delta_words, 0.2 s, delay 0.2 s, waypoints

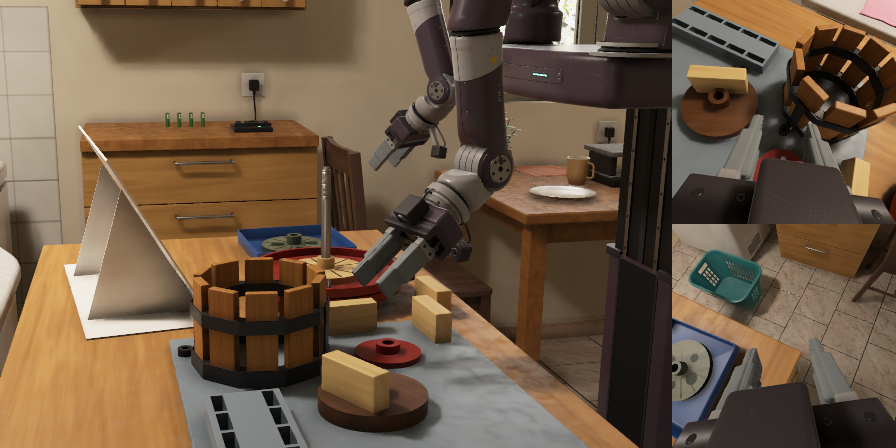R 109 302 1901, -51 73 46, 66 0 75, 54. L 56 335 1120, -67 61 -42, -53 -1 85, 46. Base. Camera 465, 0 23 97, 100 -1 0

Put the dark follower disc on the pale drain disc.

R right 0 tipaway 0 L right 15 down 39 near 89 tipnear 1 ccw 7 tipleft 1 B500499500
